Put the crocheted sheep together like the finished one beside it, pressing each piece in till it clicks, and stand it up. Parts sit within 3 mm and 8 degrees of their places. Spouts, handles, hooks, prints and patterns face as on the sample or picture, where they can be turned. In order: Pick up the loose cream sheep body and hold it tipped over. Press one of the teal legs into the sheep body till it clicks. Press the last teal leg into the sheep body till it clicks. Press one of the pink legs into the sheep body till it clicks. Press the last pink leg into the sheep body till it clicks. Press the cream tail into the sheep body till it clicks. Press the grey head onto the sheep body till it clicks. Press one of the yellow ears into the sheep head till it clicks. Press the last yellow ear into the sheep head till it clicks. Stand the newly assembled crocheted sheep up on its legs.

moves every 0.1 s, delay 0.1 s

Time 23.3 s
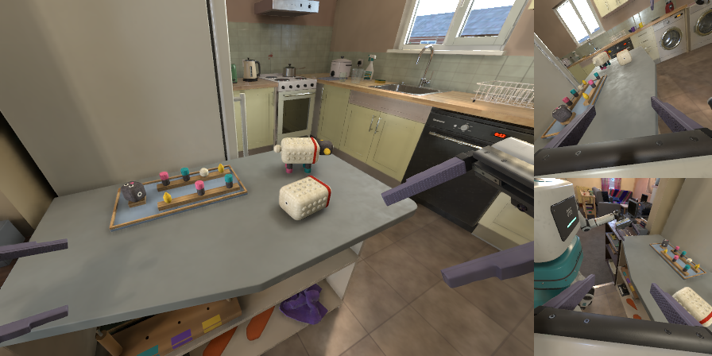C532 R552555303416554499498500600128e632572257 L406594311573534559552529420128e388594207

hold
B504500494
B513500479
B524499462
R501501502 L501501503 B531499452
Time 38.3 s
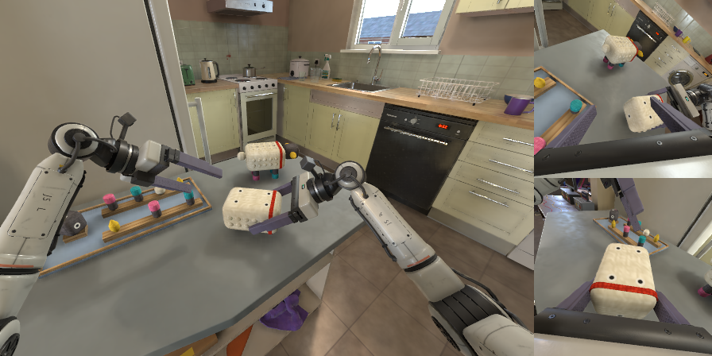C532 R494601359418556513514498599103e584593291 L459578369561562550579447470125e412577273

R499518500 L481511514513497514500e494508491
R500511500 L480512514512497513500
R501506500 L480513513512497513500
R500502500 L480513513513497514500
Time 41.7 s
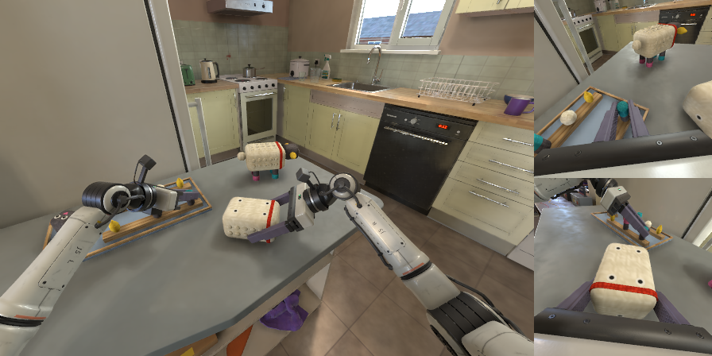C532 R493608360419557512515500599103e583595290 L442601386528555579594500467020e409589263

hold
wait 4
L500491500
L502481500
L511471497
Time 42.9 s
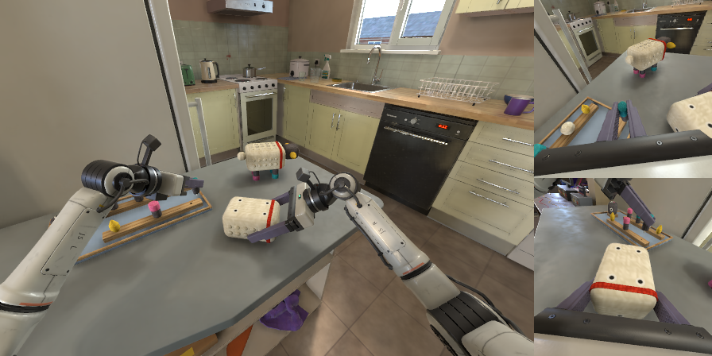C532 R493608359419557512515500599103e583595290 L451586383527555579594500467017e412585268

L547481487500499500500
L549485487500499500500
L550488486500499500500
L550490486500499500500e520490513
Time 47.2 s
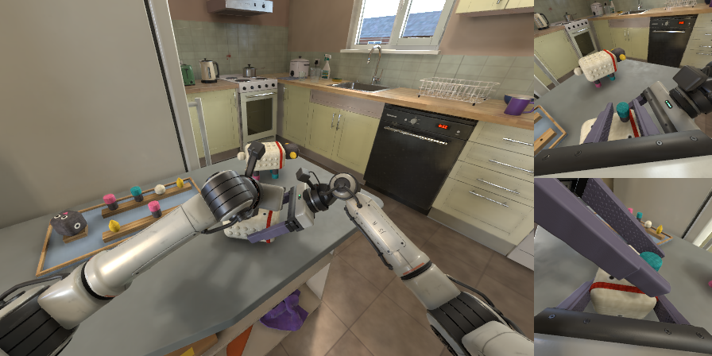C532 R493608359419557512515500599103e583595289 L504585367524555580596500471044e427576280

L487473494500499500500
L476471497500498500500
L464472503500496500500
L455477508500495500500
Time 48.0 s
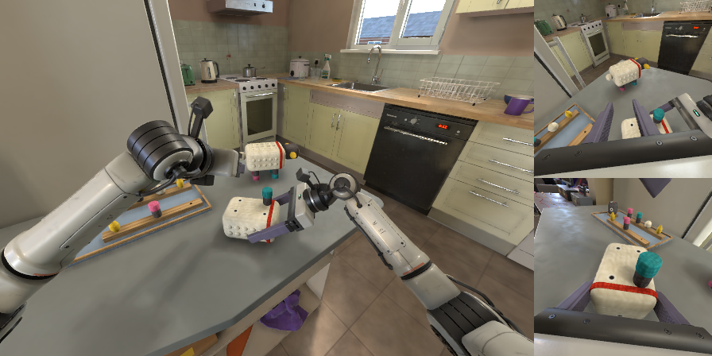C532 R493608359419557512515500599103e583595290 L477565369516555582598500480044e413567278

L448503512501494500500
L448506512501494500500
L448508511500494500500
L448509511500494501500
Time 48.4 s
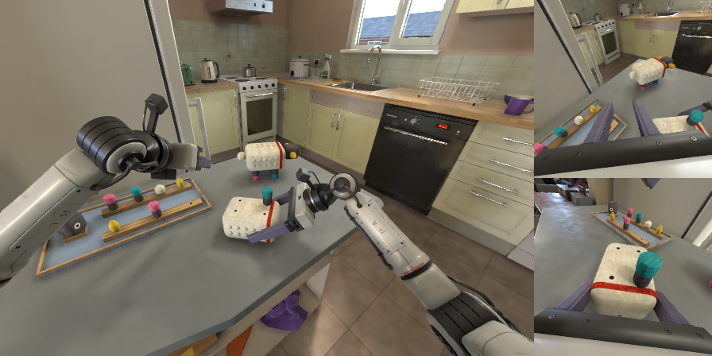C532 R493608359419557512515500599103e583595290 L454566374509555583599500489044e402568272

L448511511500494500500
L450514511501494500500
L451516510501494500500
L452519510500494500500
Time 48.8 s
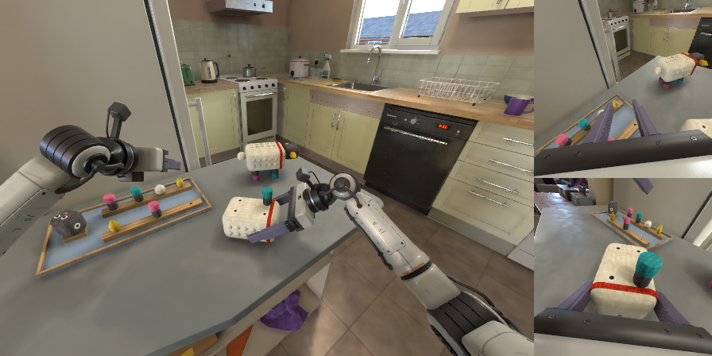C532 R493608359419557512515500599103e583595290 L431571379502554584600500498044e395569265

L454523510500495500500
L456526509501495500500
L458527508501495500500
L463526508500496501500
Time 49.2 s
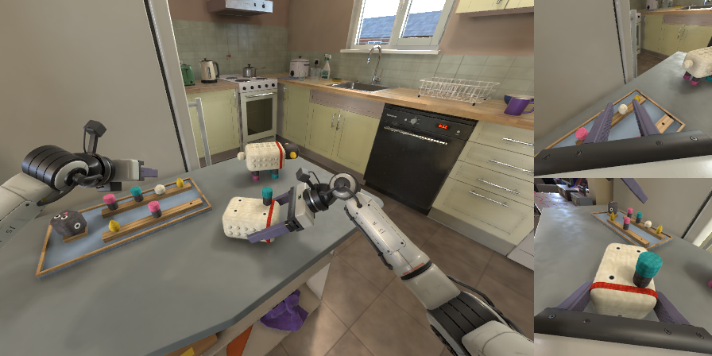C532 R493608359419557512515500599103e583595290 L408582383494554584600500507044e390572259

L473520506500497501500
L484513503500498500500
L492506501
L496503501500499500500
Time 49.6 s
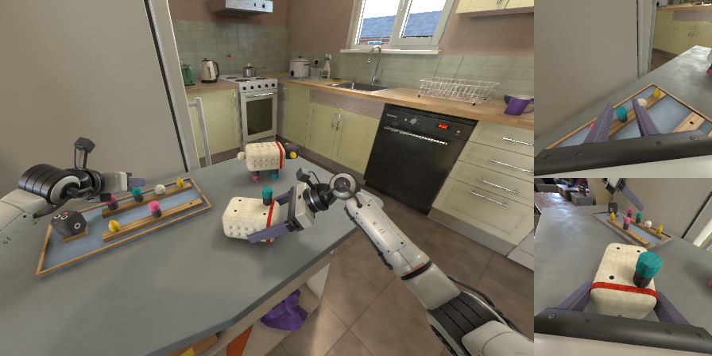C532 R493608359419557512515500599103e583595289 L398590385491554584599500510044e390573258

hold
hold
hold
hold
L500500500
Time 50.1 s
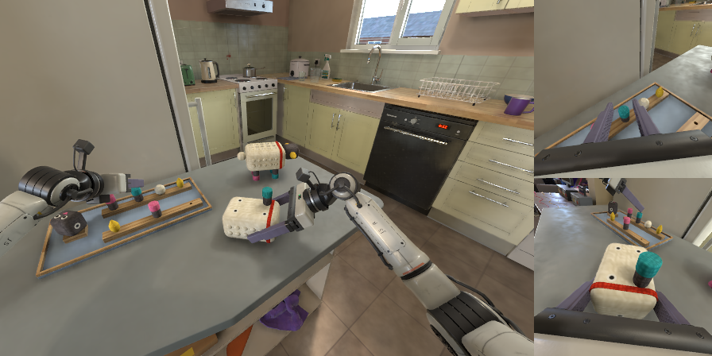C532 R493608359419557512515500599103e583595290 L397591386490554584599500511044e390573258

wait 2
R500502500 L499506503
R500503500 L499513506
L499518507
L498519508
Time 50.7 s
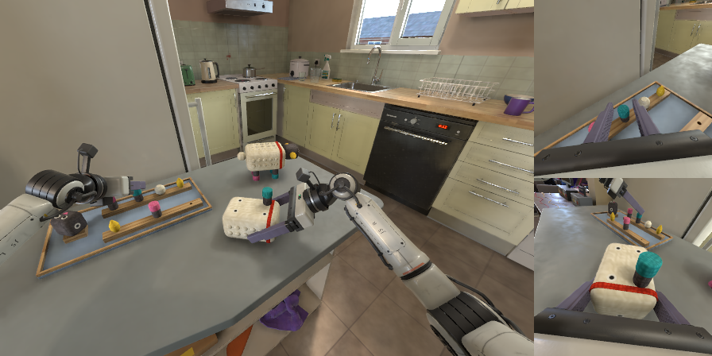C532 R493608360419557512515500599103e583595290 L397594387490554584599500511044e391574259

L499517507
L500513505
L500507503
hold
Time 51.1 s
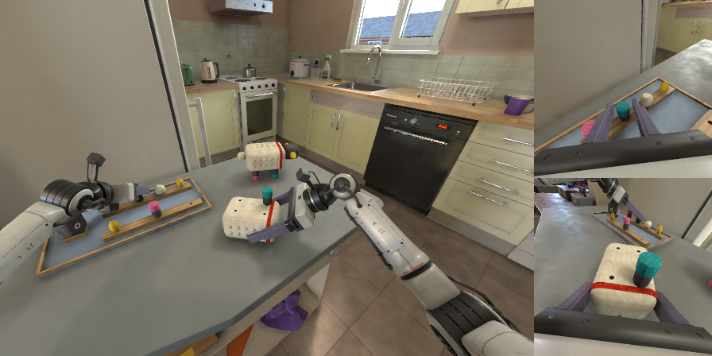C532 R493608359419557512515500599103e583595290 L396601390490554584599500511044e394576260

L500500500
hold
L500500500500500500460
L500500500500500500460
L500500500500500500460
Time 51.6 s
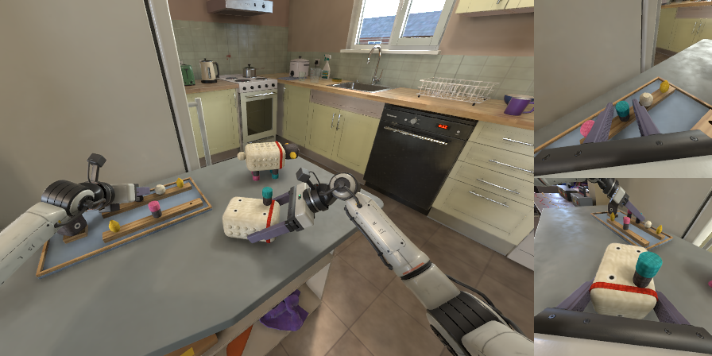C532 R493608360419557512515500599103e583595290 L396601390490554584599500511034e394576260

L500500500500500500466
hold
hold
hold
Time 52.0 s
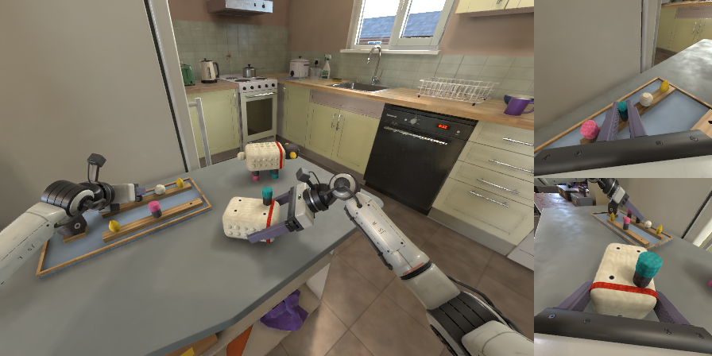C532 R493608360419557512515500599103e583595290 L396601390490554584599500511018e394576260

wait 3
L500492501
L502483500
L512480496500501500500
L524482493500503500500
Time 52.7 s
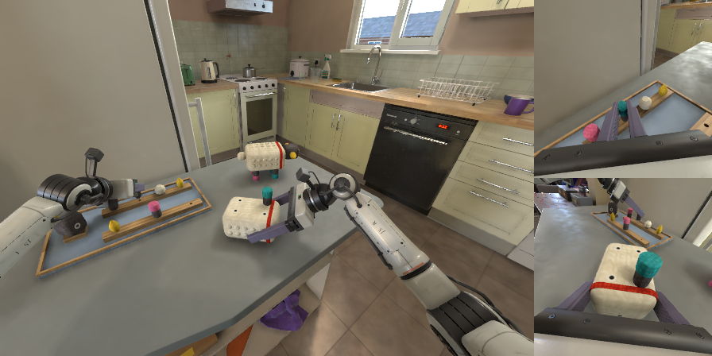C532 R493608360419557512515500599103e583595290 L397596390491554584599500511018e393575260

L536486489500504500500
L545490487500505500500
L549493486500505500500
L550493485500506500500
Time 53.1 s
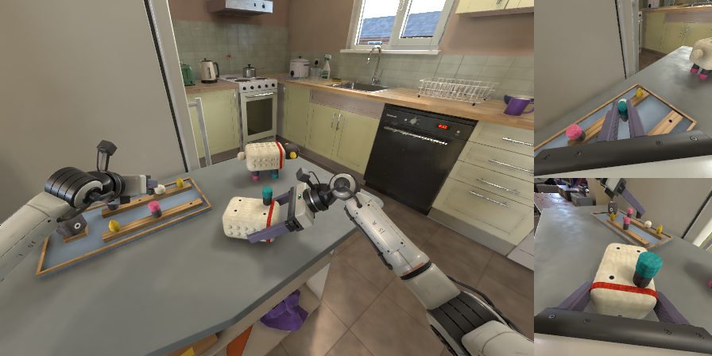C532 R493608360419557512515500599103e583595290 L414590385496553584600500505018e393575260

L550493485499506500500
L549493485499506500500
L549493485500505500500
L549493485500505500500
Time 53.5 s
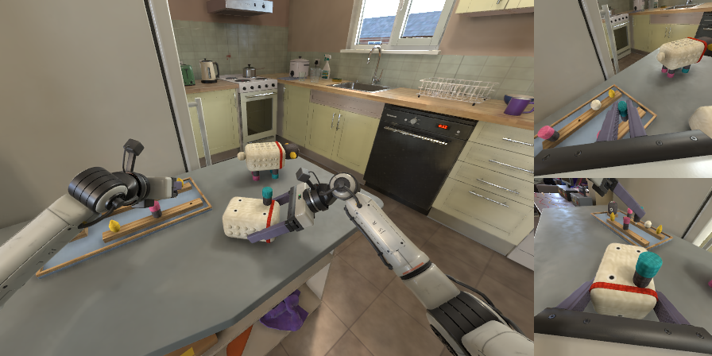C532 R493608360419557512515500599103e583595290 L436587378503554584600501496018e397578262

L549493486500506500500
L549492486500506500500
L549493485499506500500
L549493485499505500500
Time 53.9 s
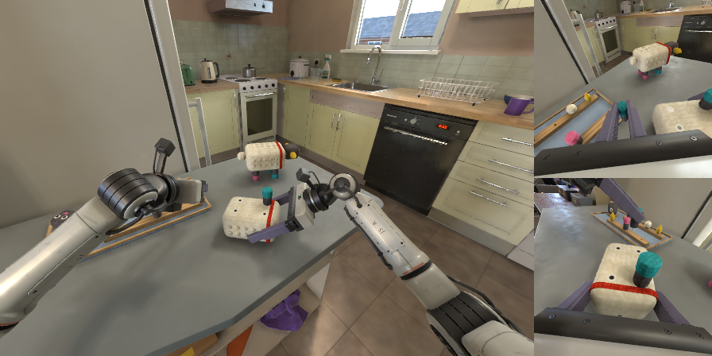C532 R493608360419557512515500599103e583595290 L458584371510554584599501488018e403579266

L549493485500505500500
L549493485500506500500
L549492485500506500500e521496514
L549492485500505500500
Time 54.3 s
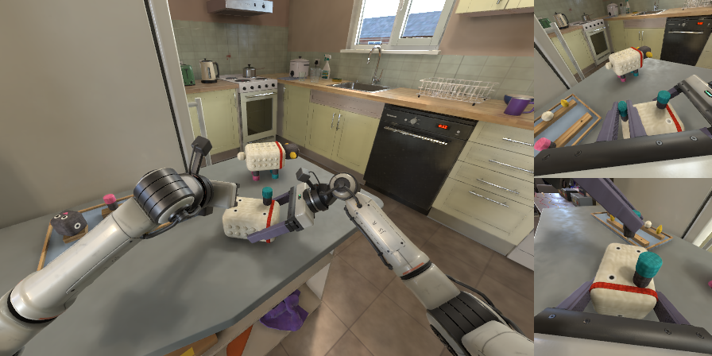C532 R493608360419557512515500599103e583595290 L480580365516554582598501480018e412580272

L547493486499505500500
L543494487499505499500e520491513
L530496490500504499500e510487510
L518497494500503500500e505490506
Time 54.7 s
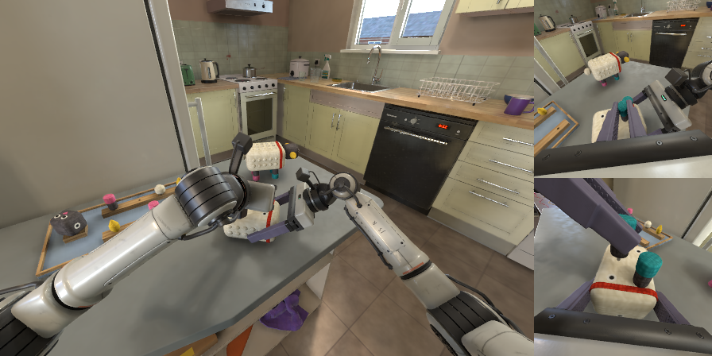C532 R493608360419557512515500599103e583595290 L500577358522554581596501473018e423576278

L510498497e504495503
L504500499
L501501500
hold
hold
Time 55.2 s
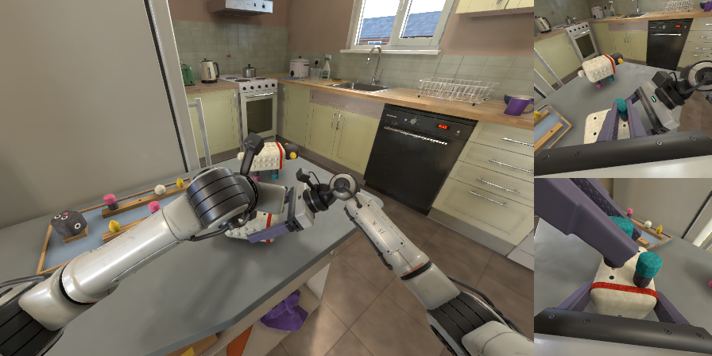C532 R493608360419557512515500599103e583595290 L504577357524554580596501471018e424574280

L500500501
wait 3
L497508499
L495515499
L496516500
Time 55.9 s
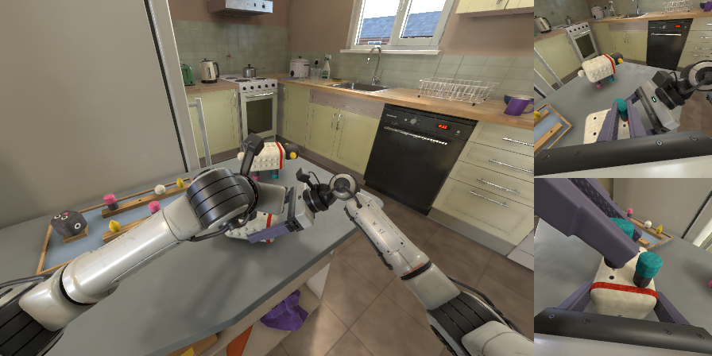C532 R493608360419557512515500599103e583595290 L503578357524555580596501471018e424575280

L499513500
L500512499
L499512500
L499515500
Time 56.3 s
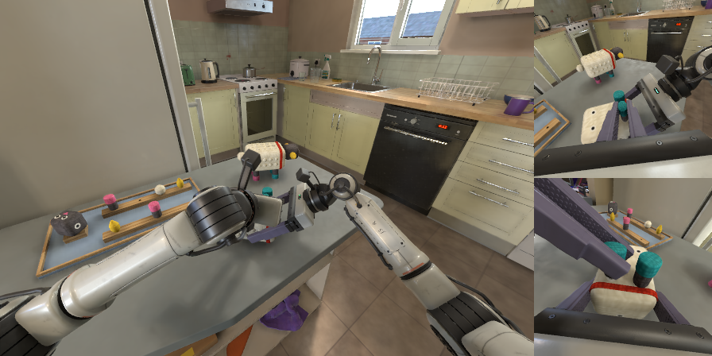C532 R493608360419557512515500599103e583595290 L502584357524554581596501471018e422579277

L500512501
L500512501
hold
L500512501499500501500
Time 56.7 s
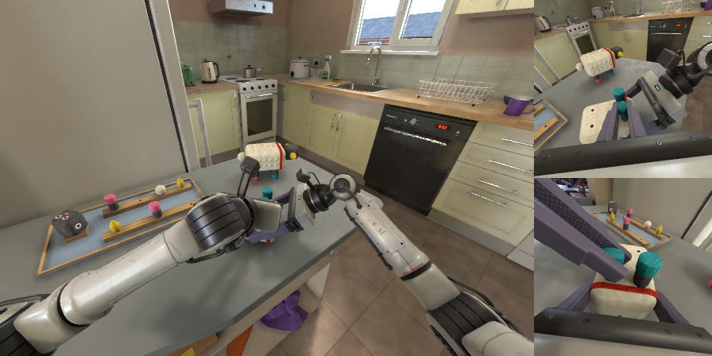C532 R493609360419557513515500599103e583595290 L502586357524553581596500471018e422580277

hold
L500511501
R500502500 L500507501
R500501500 L500502501
R500500500 L500500501
L500498500
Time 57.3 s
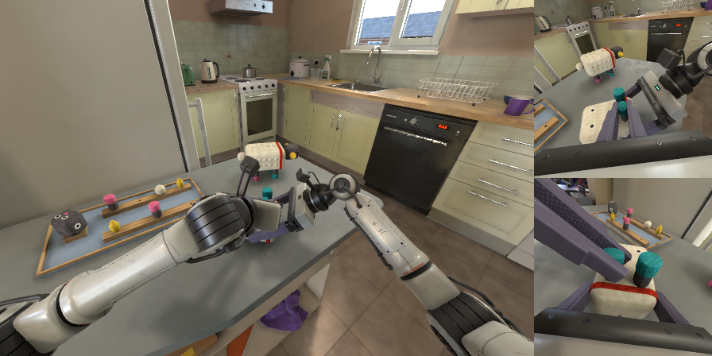C532 R493608360419557512515500599103e583595290 L502586357524554581596500471018e422579276

hold
hold
hold
hold
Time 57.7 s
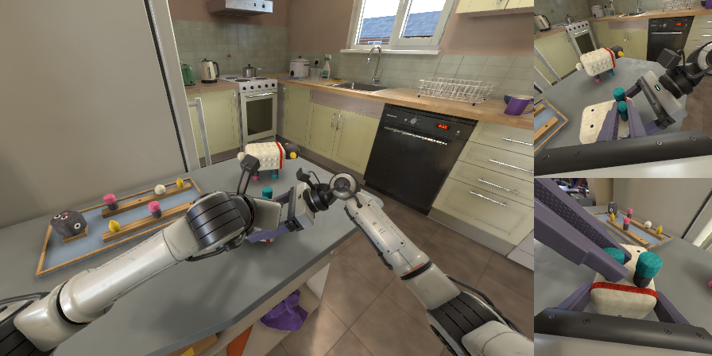C532 R493608359419557512515500599103e583595290 L502585357524554581596500471018e422579276

L500499500500500500527
hold
hold
hold
hold
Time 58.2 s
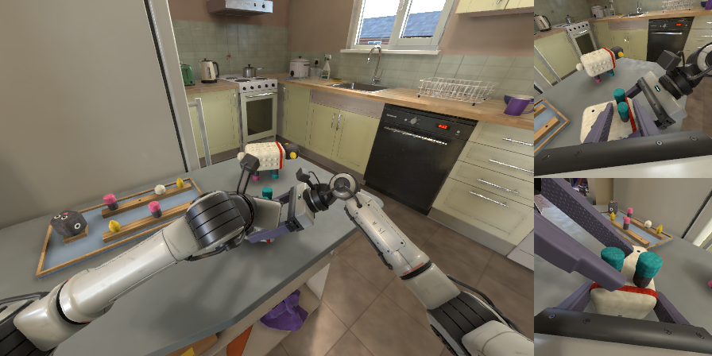C532 R493608359419557512515500599103e583595290 L502585357524554581596500471045e422579277

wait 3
L499491496
L496480492
L486472493
L475468496500499501500
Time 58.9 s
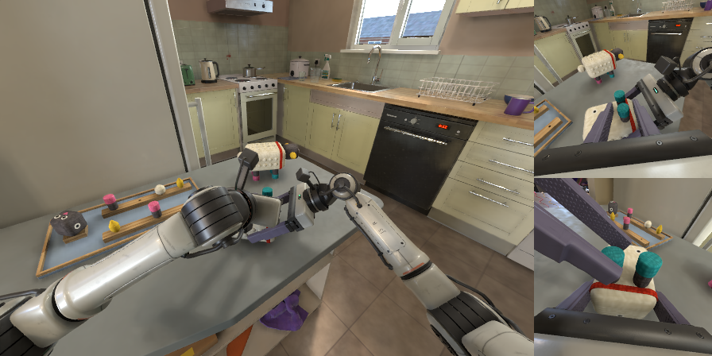C532 R493608359419557512515500599103e583595290 L501581355524554581596500471045e421577277

L465470502
L457474507499499500500
L452482509499498500500
L451490509499498500500
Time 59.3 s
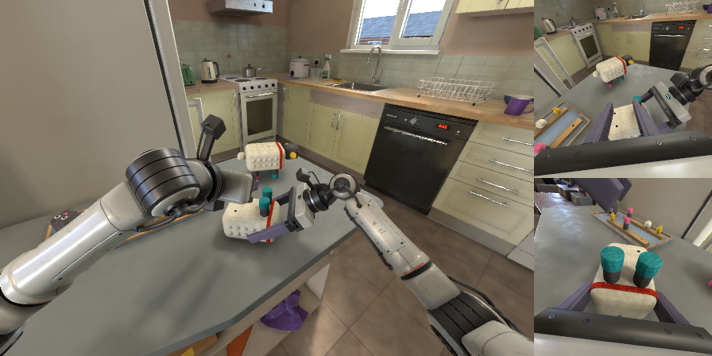C532 R493608359419557512515500599103e583595290 L487568355523554581596501472045e412571277

L450499509
L448506510499498500500
L448510510
L450513510500498500500
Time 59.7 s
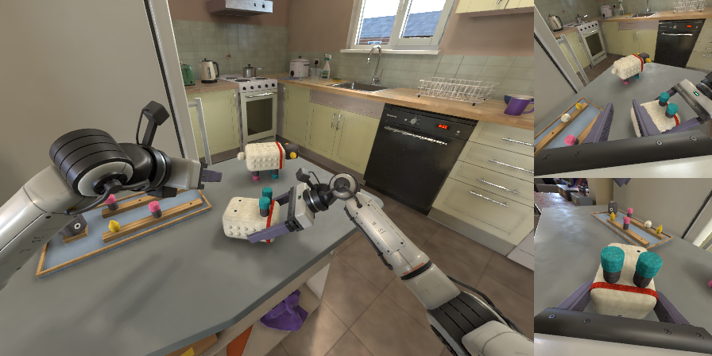C532 R493608359419557512515500599103e583595290 L464566359521556580597500475045e399570268

L451517509
L452520508499498500500
L454524508
L457527508
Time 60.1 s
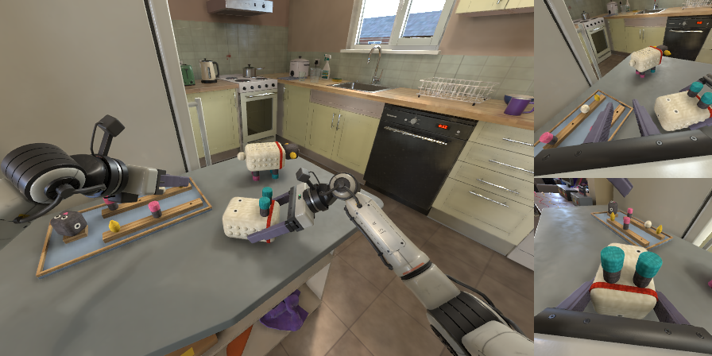C532 R493608359419557512515500599103e583595290 L442573363519556580597500477045e389572257

L461530508500498500500
L465530507
L475524504
L485515502
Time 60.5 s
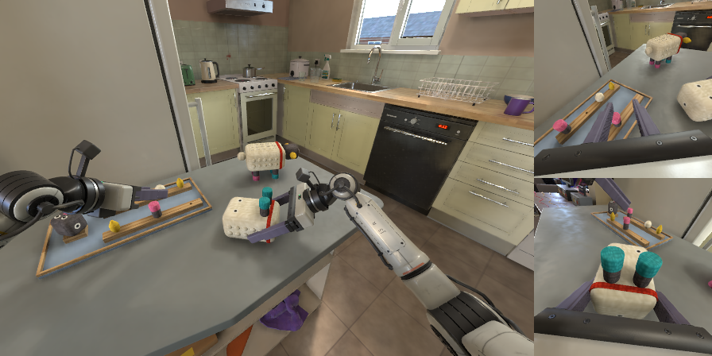C532 R493608359419557512515500599103e583595290 L425586366518557581598500479045e384574248

L492508501499499501500
L496503501
L499501501500500500500
hold
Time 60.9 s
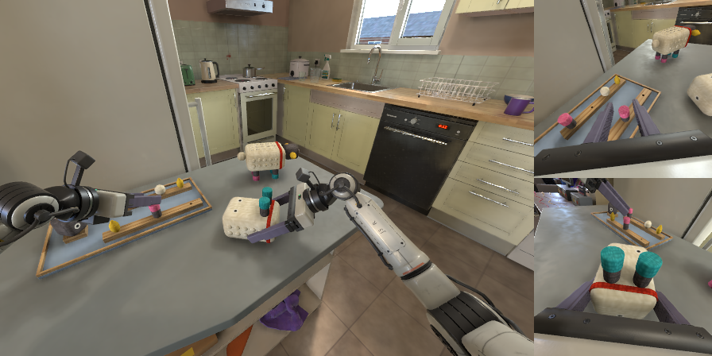C532 R493608359419557512515500599103e583595290 L420591367517557580598500480045e383575246

hold
hold
hold
R500501500 L501507502
R500502500 L502514505
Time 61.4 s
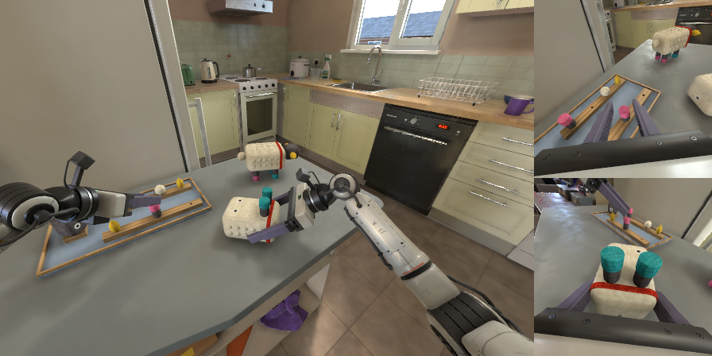C532 R493608359419557512515500599103e583595290 L420591367517557580598500479045e383575246

R500503500 L502518507
L501519507
L501516506
L501512505
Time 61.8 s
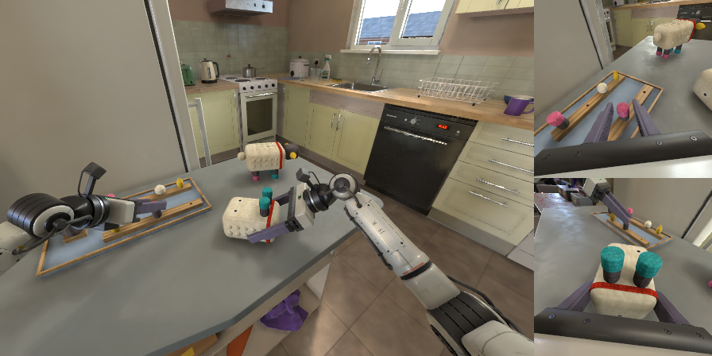C532 R493608360419557512515500599103e583595290 L421599370517557580598500479045e385578247

L501507503
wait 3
L500500500500500500460
L500500500500500500460
L500500500500500500460
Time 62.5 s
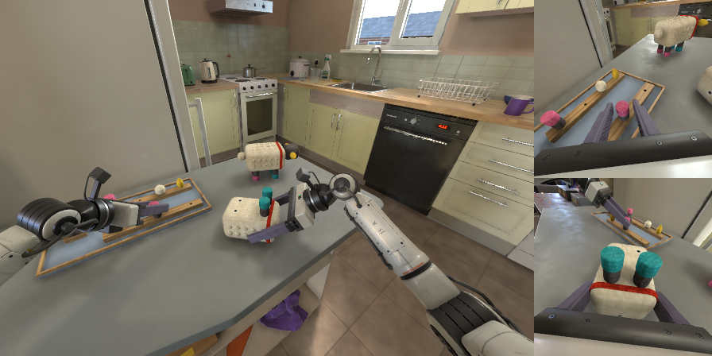C532 R493608360419557512515500599103e583595290 L421601371517557580598500479045e386579247

hold
L500500501500500500464
hold
hold
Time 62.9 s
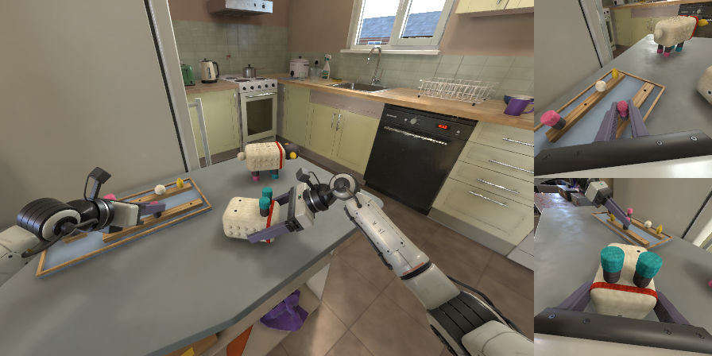C532 R493608360419557512515500599103e583595290 L421601371517557580598500479020e386579247

hold
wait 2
L500492500
L502483500
L512478500
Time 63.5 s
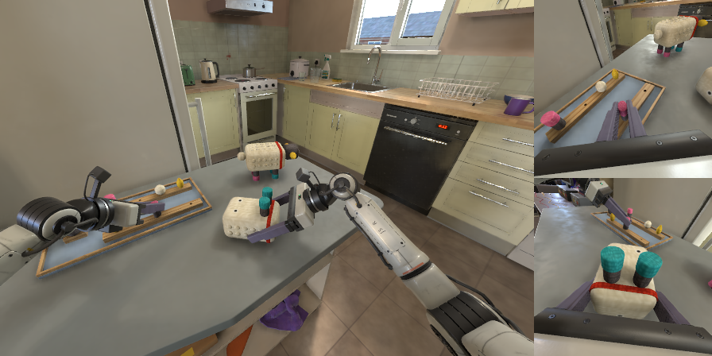C532 R493608360419557512515500599103e583595290 L421600371517557581598500479018e386579248

L525478500500501500500
L538482501
L547486501500502500500
L550488500500502500500
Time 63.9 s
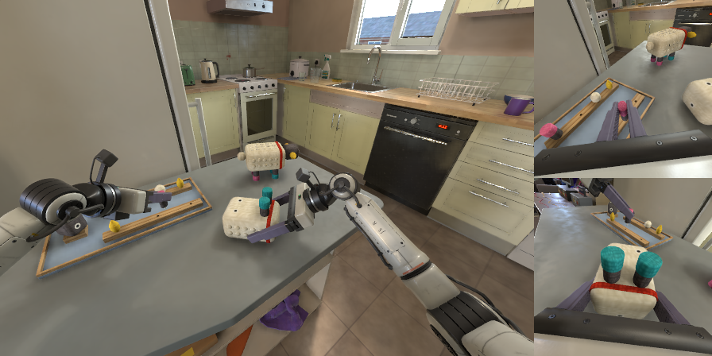C532 R493608360419557512515500599103e583595290 L431591371518557580598500478018e389577253

L550487500500502500500
L551487500500502500500
L551487500500502500500
L550487500500502500500
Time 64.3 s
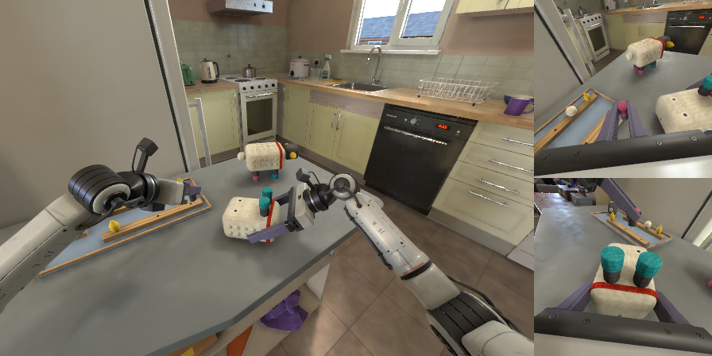C532 R493608360419557512515500599103e583595290 L454585371520557580597500476018e399578263

L549488500500502500500
L547489501500502500500
L543489501500502500500
L532492500500502500500
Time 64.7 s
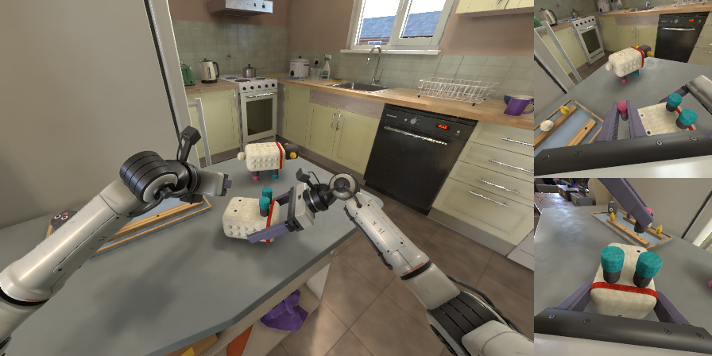C532 R493608360419557512515500599103e583595290 L475579372522557579596501473018e411576274

L519495500
L510498500
L505499500
hold
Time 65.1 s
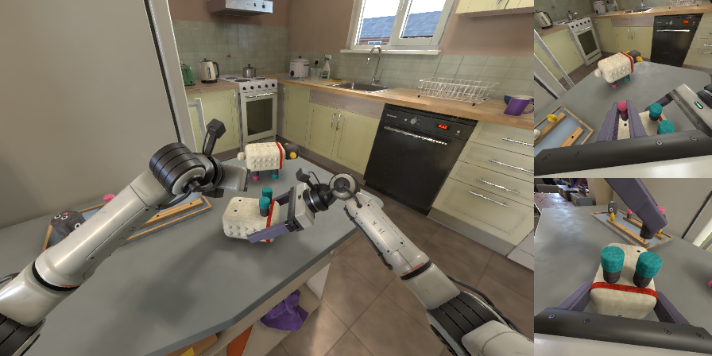C532 R493608360419557512515500599103e583595290 L486577372523557579596501471018e418574278

hold
hold
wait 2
L497508499
L495515497
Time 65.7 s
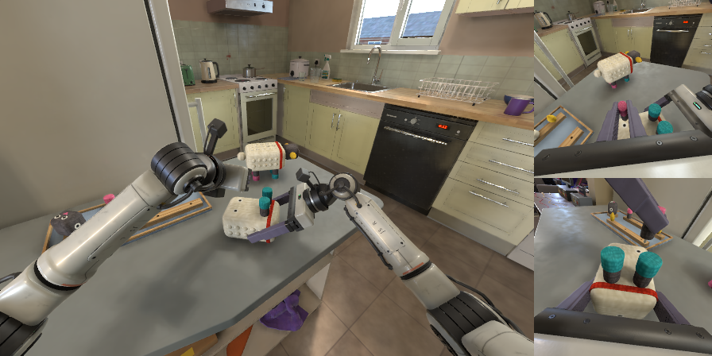C532 R493608360419557512515500599103e583595290 L486577371523557579596501471018e418574278

L496516497
L498514499
L500512500
L500512500
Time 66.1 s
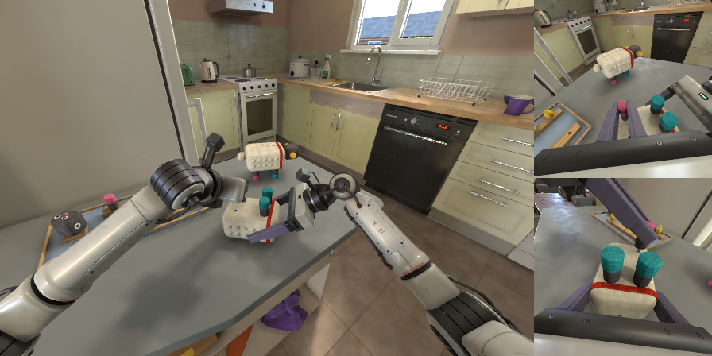C532 R493608360419557512515500599103e583595290 L484584371523557579596500471018e416578275

L500513500
L500512500
L500512500499500501500
hold
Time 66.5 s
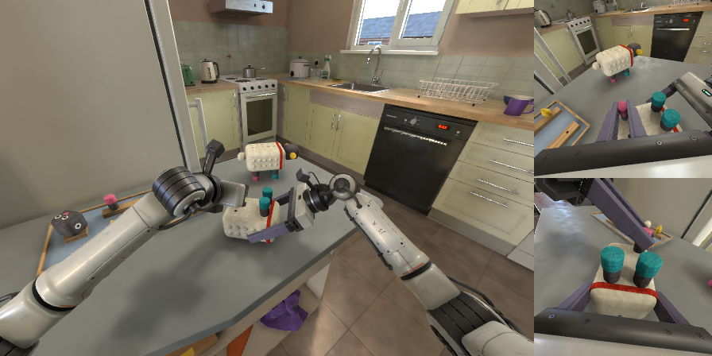C532 R493609360419557513516500599103e583595290 L484586371524556579596500471018e416579274

hold
hold
R500502500 L500507500
R500501499 L500502500
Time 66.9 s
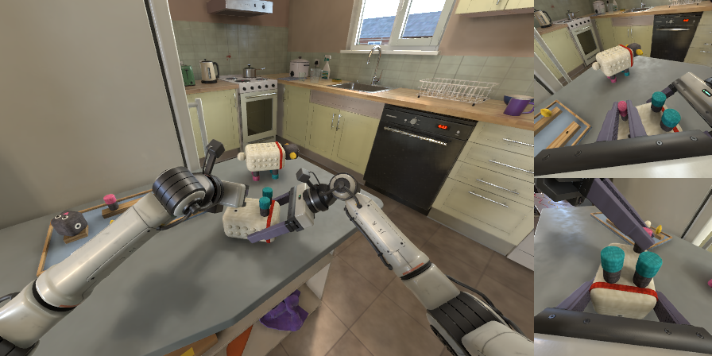C532 R493608360419557513516500599103e583595290 L484586371524556579596500471018e416579274

R500500500 L500500500
L500499500
L500498500
hold
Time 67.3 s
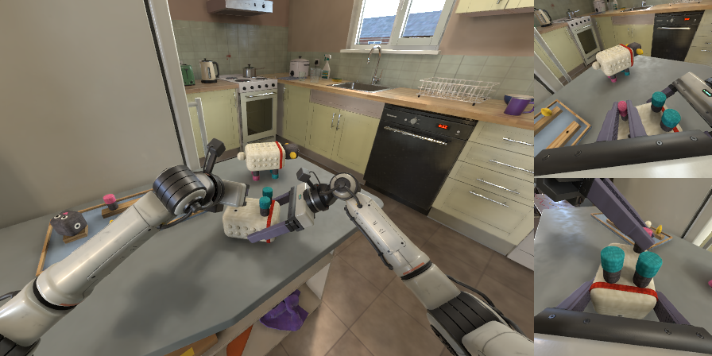C532 R493608359419557512515501599103e583595289 L484586371523557579596501472018e416579274

R500501500
hold
L500499500499500500527
hold
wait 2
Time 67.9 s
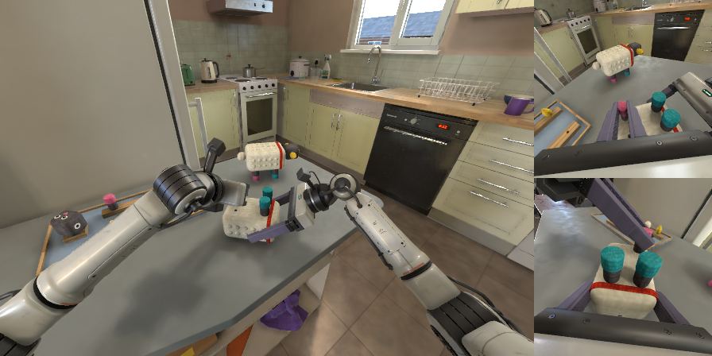C532 R493608359419557512515501599103e583595289 L484585371523557579596501472022e416579274

hold
hold
hold
hold
L499492496
